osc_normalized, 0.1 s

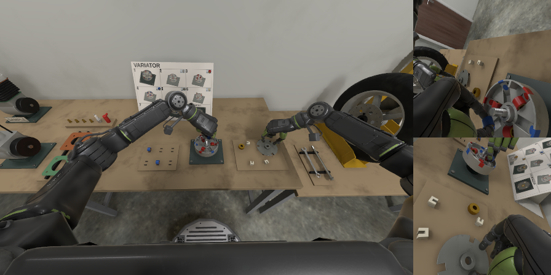R 481 -303 833, 0 1 -100, 32 95 1, 19, tips 15 23 124, 15 71 125, 6 43 74, -10 40 66, -21 39 60. L 487 -20 871, 29 -18 -94, 50 86 -1, 3, tips 16 -33 124, 16 -58 125, 7 -45 62, -10 -43 56, -22 -42 51. Base. Head -1 51. Camera 99 -3 1352, 62 -1 -78, -2 -100 0

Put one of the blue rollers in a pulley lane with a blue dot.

[0.000, 0.000, 0.000, 0.000, 0.000, 0.000, 0.60, 0.000, 0.000, 0.000, 0.000, 0.000, 0.000, 0.000, 0.000, 0.000, 0.000, 0.000, 0.000, 0.000, 0.000, 0.000, 0.001, -0.002, -0.012, 0.000, 0.000, 0.000, 1.00, 0.000, 0.000, 0.000, 0.000, 0.000, 0.000, 0.000, 0.000, 0.000, 0.000, 0.000, 0.000, 0.000, 0.000, 0.000, 0.000, 0.000, 0.000, 0.000, 0.000]
